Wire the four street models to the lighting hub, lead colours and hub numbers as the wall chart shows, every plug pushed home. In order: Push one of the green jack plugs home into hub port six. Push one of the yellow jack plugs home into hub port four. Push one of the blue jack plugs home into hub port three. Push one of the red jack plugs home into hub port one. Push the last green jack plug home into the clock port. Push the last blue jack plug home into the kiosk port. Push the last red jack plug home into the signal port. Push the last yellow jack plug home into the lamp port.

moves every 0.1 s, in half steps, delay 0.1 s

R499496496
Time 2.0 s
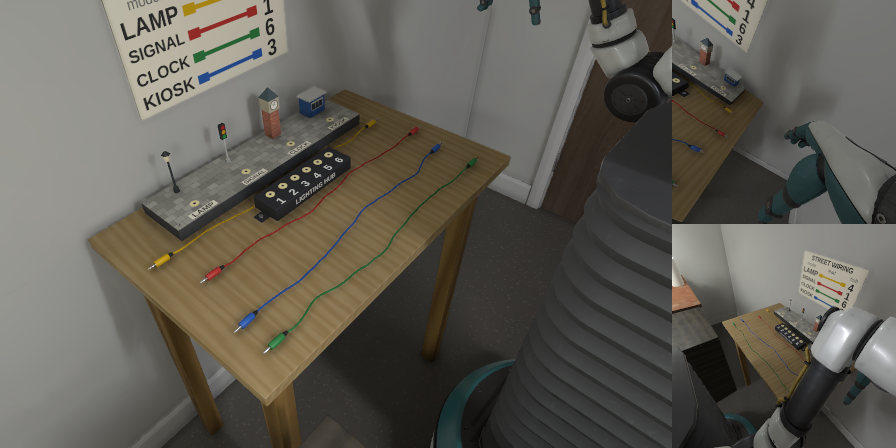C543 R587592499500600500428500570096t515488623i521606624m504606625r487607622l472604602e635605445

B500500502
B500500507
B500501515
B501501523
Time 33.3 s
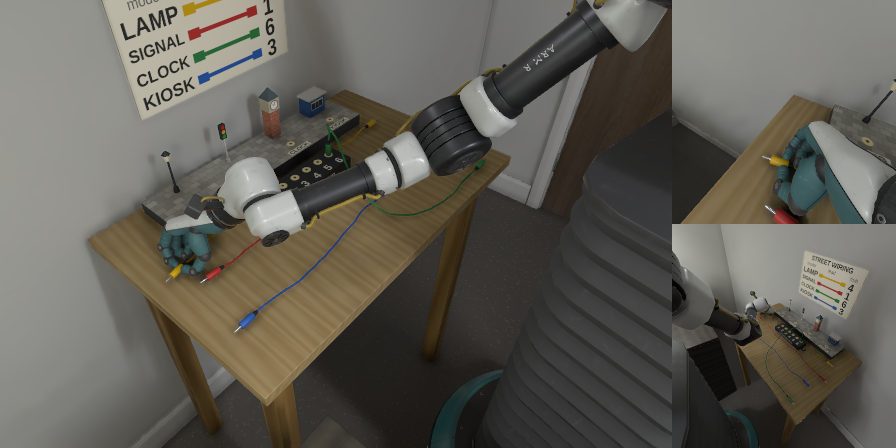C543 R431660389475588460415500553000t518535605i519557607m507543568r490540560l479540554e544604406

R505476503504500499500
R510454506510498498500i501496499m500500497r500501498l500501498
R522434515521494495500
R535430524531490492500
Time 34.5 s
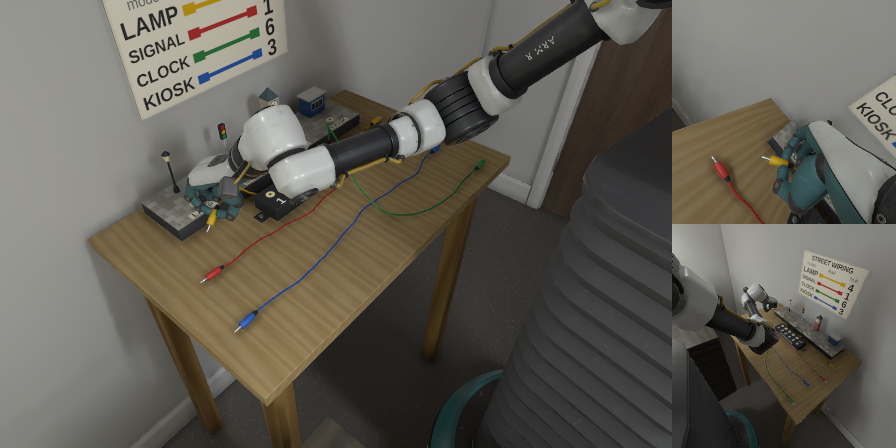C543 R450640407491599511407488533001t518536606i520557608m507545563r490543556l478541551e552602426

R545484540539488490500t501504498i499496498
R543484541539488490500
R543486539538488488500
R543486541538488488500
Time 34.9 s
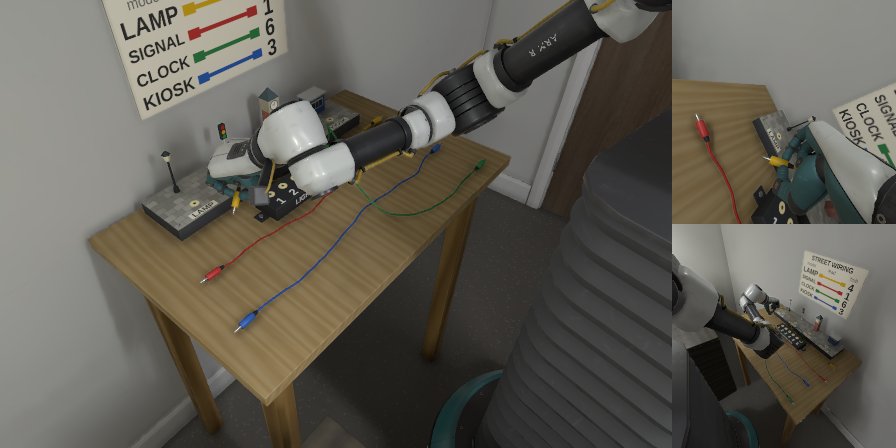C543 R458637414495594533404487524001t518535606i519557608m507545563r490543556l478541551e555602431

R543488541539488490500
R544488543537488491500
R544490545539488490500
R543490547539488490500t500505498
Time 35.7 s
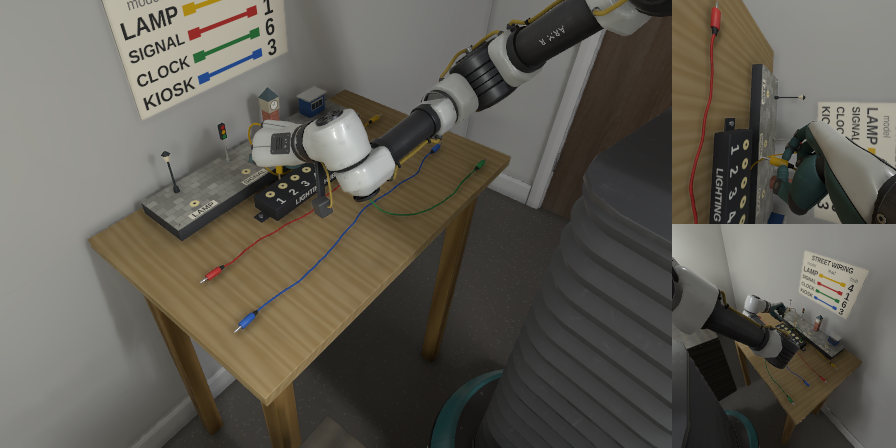C543 R476633436497563577400494501001t518535606i519557608m507545563r490543556l478541551e567596447

R545514565531490490500
R539524565523494494500
R525534551
R512536532
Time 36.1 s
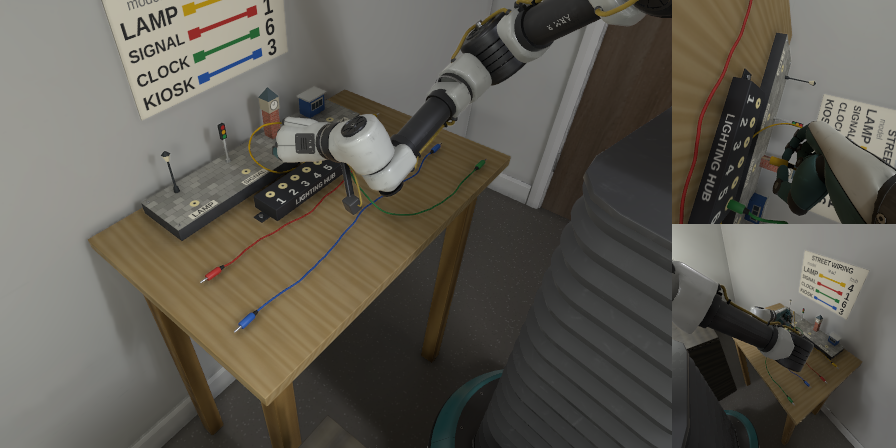C543 R484636450494548588400500494001t518535606i519557608m507545563r490543556l478541551e572589455

R501524512
R498508500500500500500
hold
R501498498
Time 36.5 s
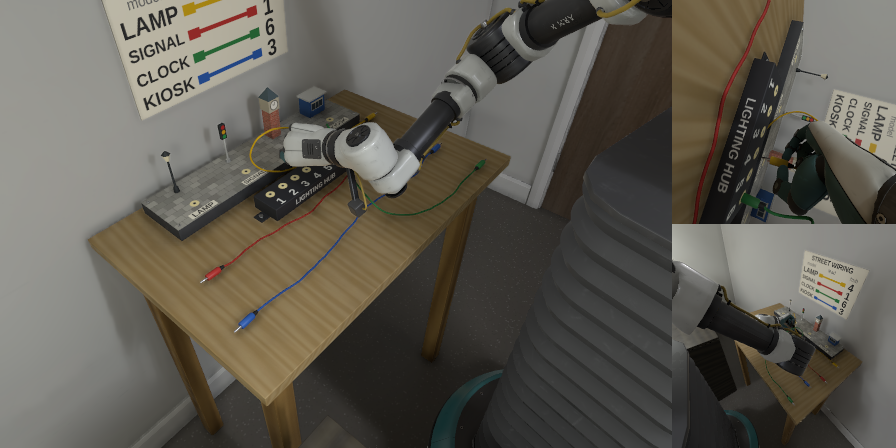C543 R484641453494547588400500494001t518535606i519557608m507545563r490543556l478541551e574590454

hold
hold
R500500498501500506500
R499506496501500512500
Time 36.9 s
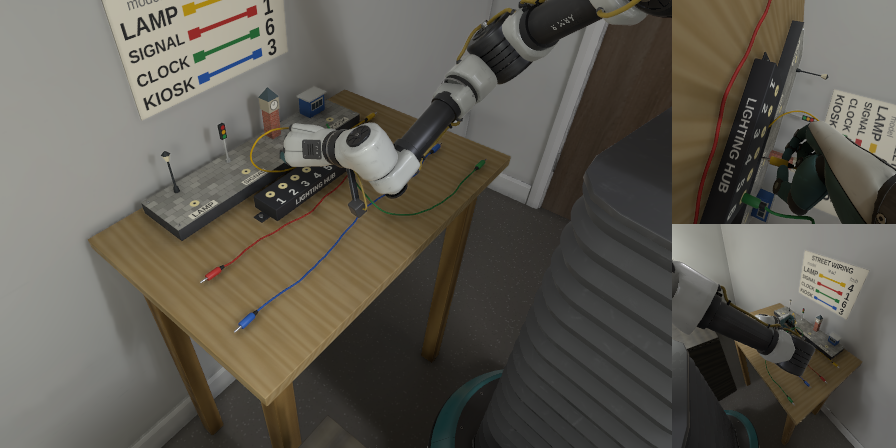C543 R484641453494547588400500494001t518535606i519557608m507545563r490543556l478541551e574591454

R501508496501500512500
R501508498
R500504498
R500506498
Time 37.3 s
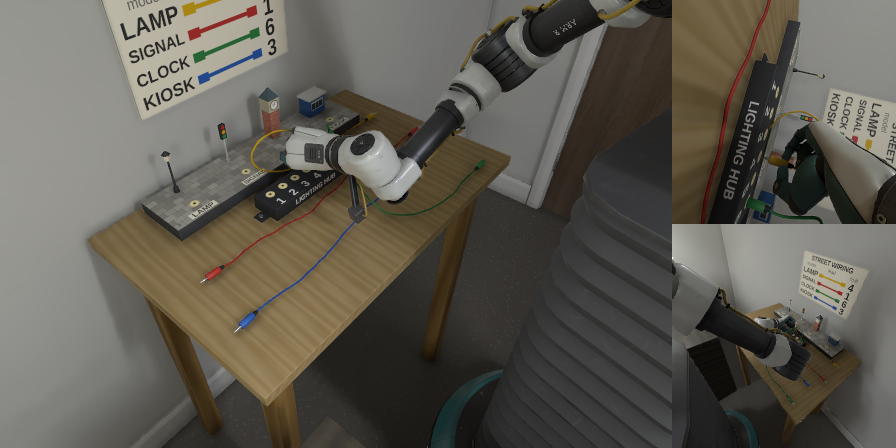C543 R484643453492546588400493494001t518535606i519557608m507545563r490543556l478541551e576594452

R500506498
R501504498
R501502498
Rt502505498
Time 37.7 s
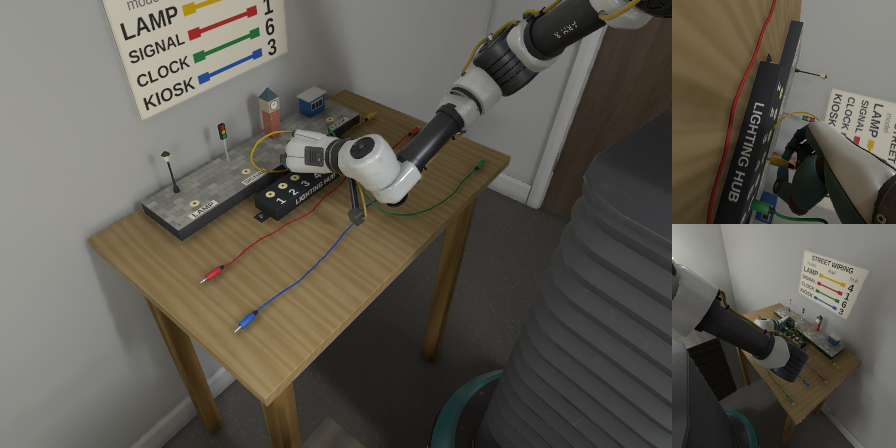C543 R484644452491546588400493494001t518535606i519557608m507545563r490543556l478541551e577595451

Rt502506498i501494497
Rt502507497
Rt501508496i501492496
R500500500t503515492i503486492m500499501r500499501l500500501
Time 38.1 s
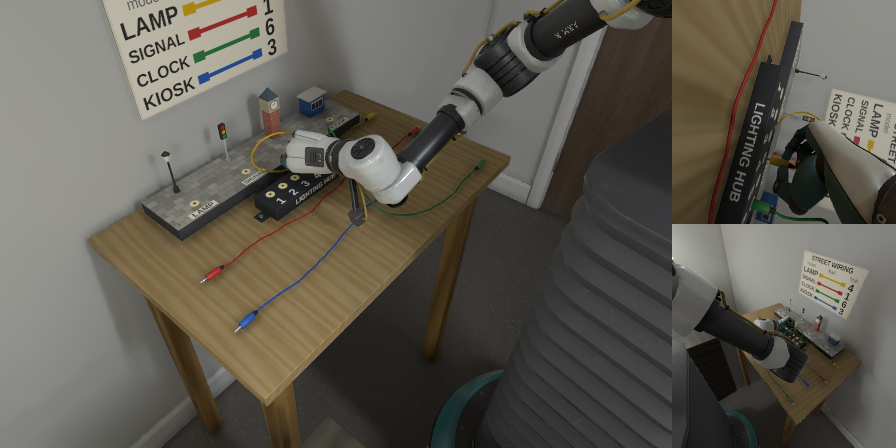C543 R484644452491546588400493494001t518535606i519557607m507545563r490543556l478541551e577595451

R498500500t504524484i505479484m500499502
R498502500t505527480i506476480m500500501
R498504500t505528480i507475480
R500510500m500500499r500501499
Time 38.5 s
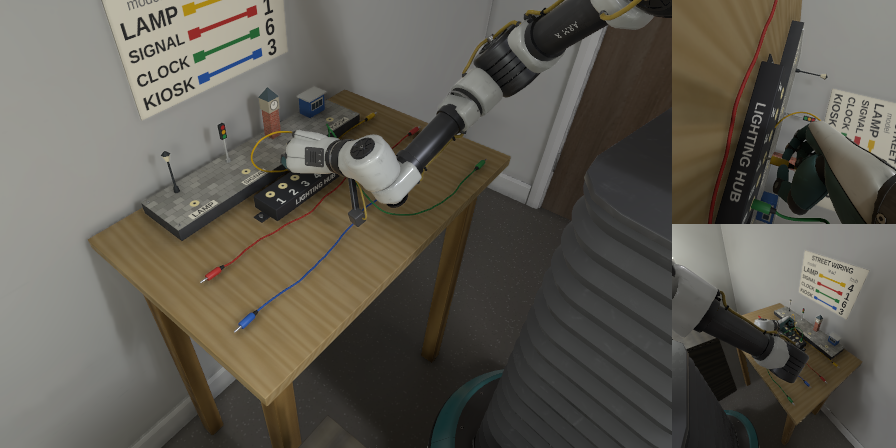C543 R484645453491546588400493494000t518536606i519557608m507545564r490542557l478541552e576595451

R500514500m500500499l500500499
R501514498i507475479
R503518497
R503522497
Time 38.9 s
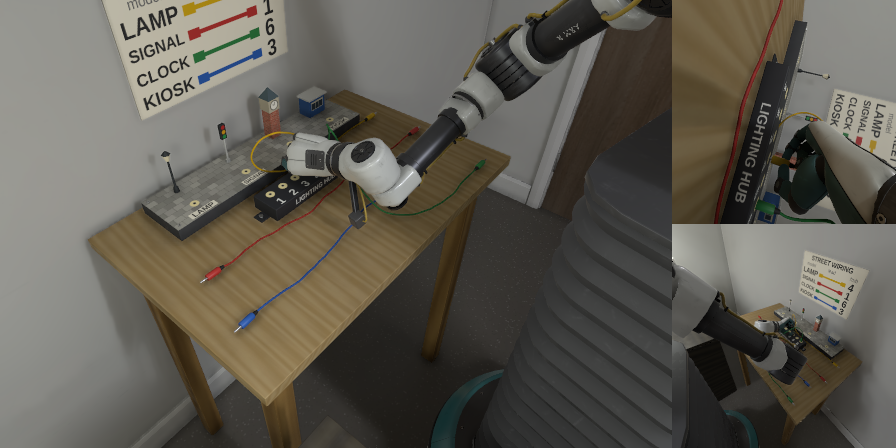C543 R485647453491546588400493494000t517537606i518557608m507545563r490543556l478541551e577597450

R502520500
R504518499
R502518501
R502518501
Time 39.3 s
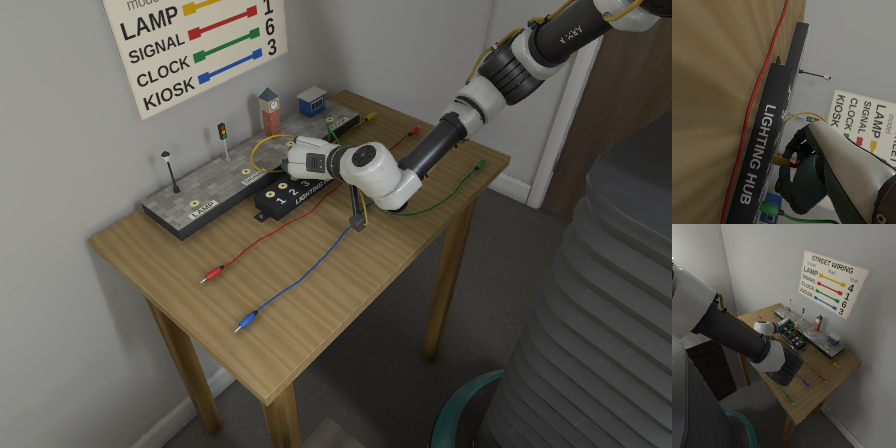C543 R485648453491546588400493493000t516538605i518558608m507545563r490543556l478541551e578598449

hold
hold
R502508500
R502502500
R502494500
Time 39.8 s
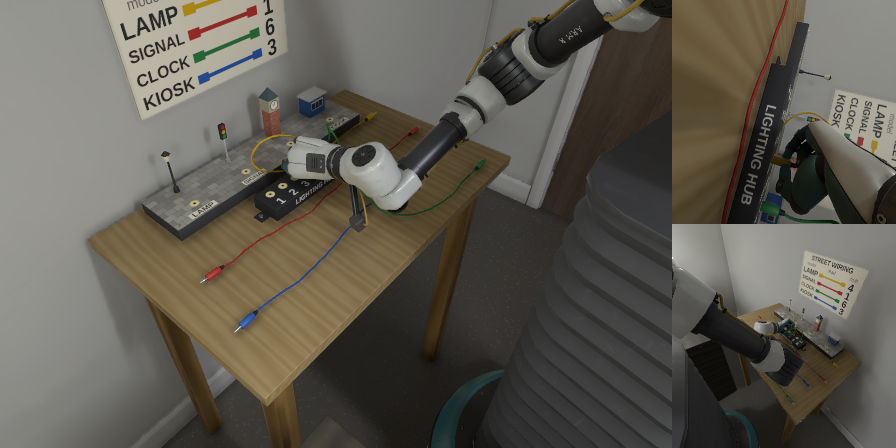C543 R485648453491546588400493494000t515538605i518558608m507545563r490543556l478541551e578598449

R502490500t507527480i507473478
R501490498
hold
hold
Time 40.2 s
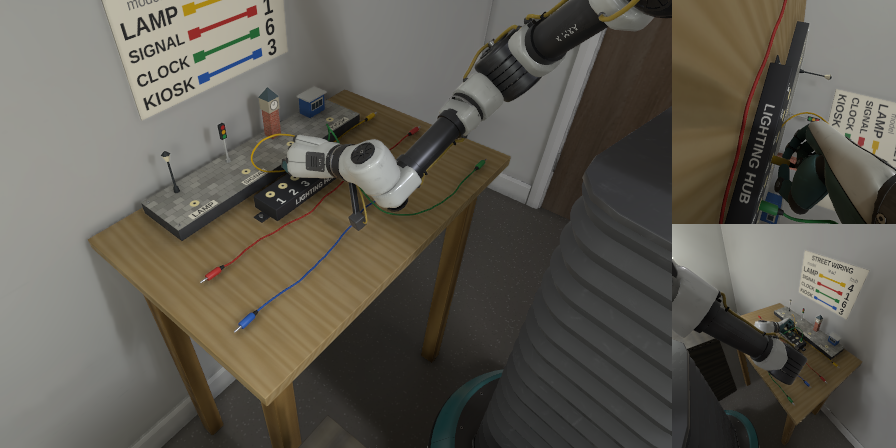C543 R485647453492547588400494494000t517538606i518557608m507545563r490543556l478541551e578597450

R501494498
R501496498t503520486i505479485m500499502r500499502l501500501
Rt501506496i501493495m500499506r500499504l501499503
R501494498t500495501i499503499m500497509r500496507l501498507
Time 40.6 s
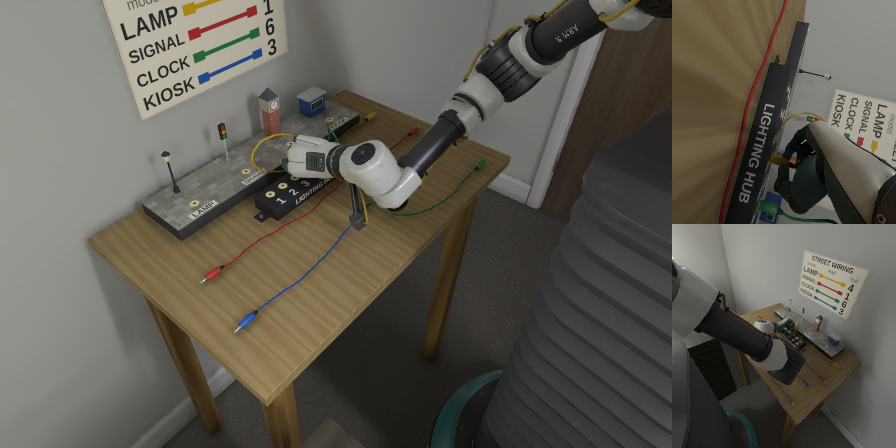C543 R485647453491546588400494494000t517537606i518557608m507544565r490542558l478541552e578597450

R502480485t500494502i499505500m500499508r500498508l500498505
R501464469496500501500t500494501i499505500m500499504
R498452449484504504500m500501502l500500502
R493452438473510507500t500499499i500501500
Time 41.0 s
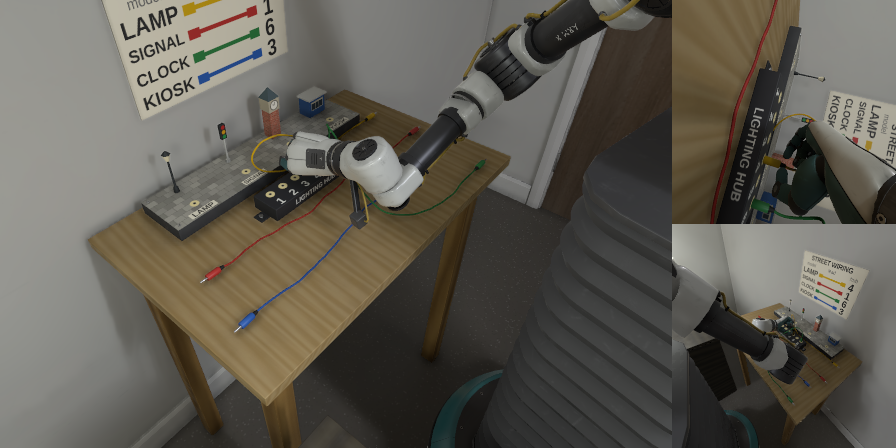C543 R485643449491548587400493494006t517531607i518563608m507542573r490540565l478539557e577596450

R491458430465512509500t500501500i500499500m499501501
R489466429464514511500t500501500l501500502
R488474433464514511500
R486480435464514511500m500500501
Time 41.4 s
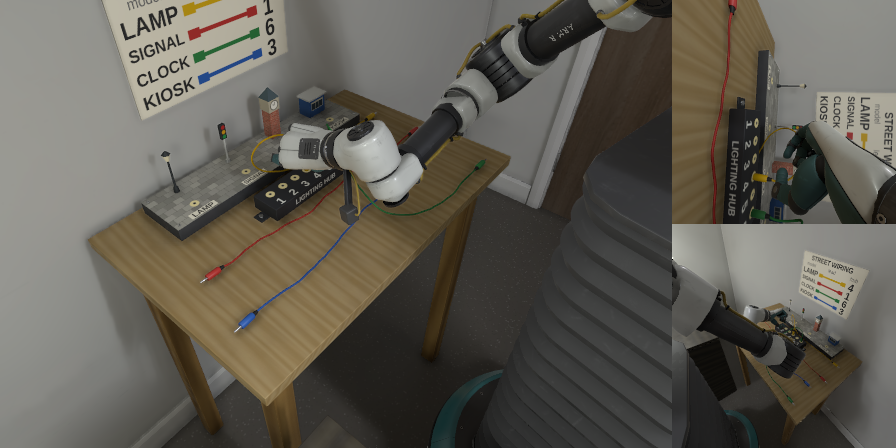C543 R483636436494566575401486505006t517532607i518562608m506543573r490540566l479539559e573596449

R486486435463512509500
R489490437461512510500
R489494437462512512500
R487496439464512511500
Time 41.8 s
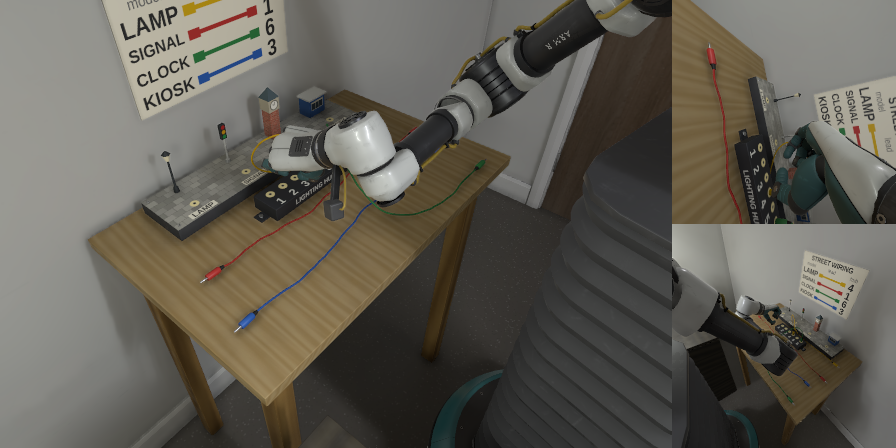C543 R480635421495585553404482519006t517532607i518562608m506543574r490540566l479539560e569601441

R488498441464514511500
R488500441463514509500
R490502441462512512500
R490502441462512512500
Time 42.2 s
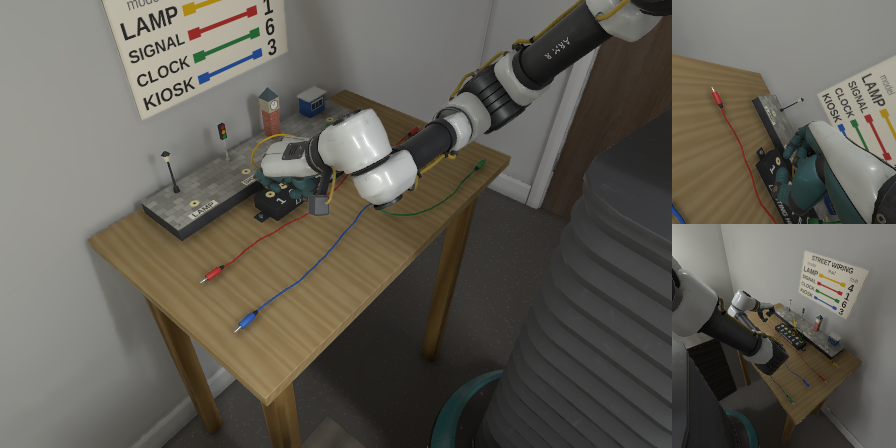C543 R478635410493594534407482531006t517532607i518562608m506543574r490540566l479539560e568605436

R488504441464512511500
R487506439463512509500
R489508439461512510500
R489508439462512512500
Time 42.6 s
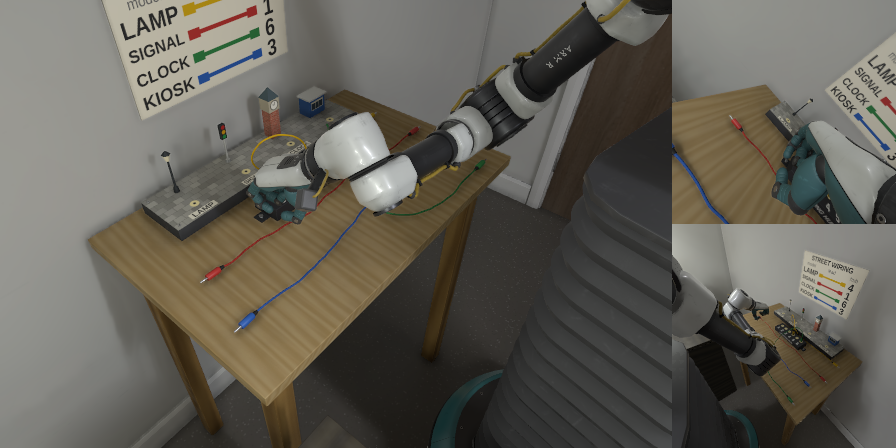C543 R475637398488599509411485543006t517532607i518562608m506543574r490540566l479539560e568608430

R489512437462514512500
R489516437464514511500
R490520434464512511500
R490524433464512511500
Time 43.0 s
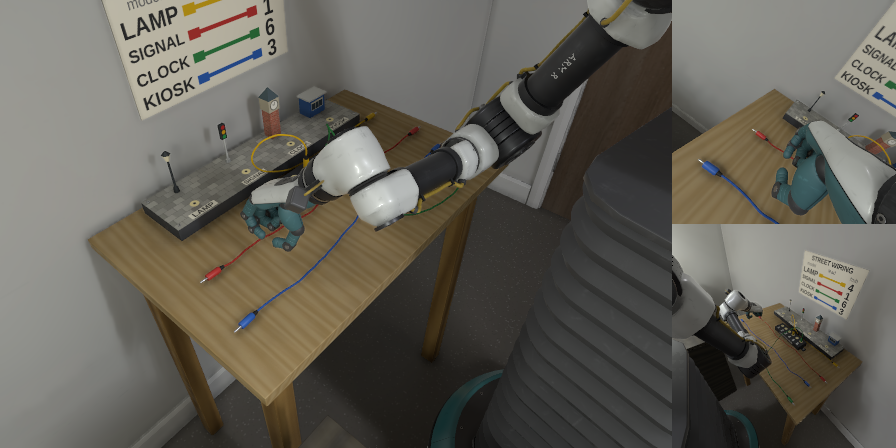C543 R472640385480597485417491554006t517532607i518562608m506543574r490540566l479539560e569612422

R490532434464512511500
R489538439467510510500
R493544454477508508500
R497542470
